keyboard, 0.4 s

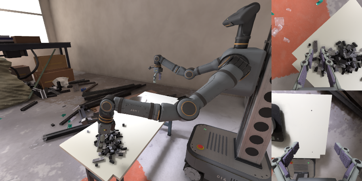R 209 384 1262, 0 100 0, 56 0 83, 106. L -186 468 493, -28 96 -6, -27 -1 96, 23. Camera 553, -1 35 94, 100 2 0

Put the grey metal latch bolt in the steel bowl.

L> a1 f5 s3
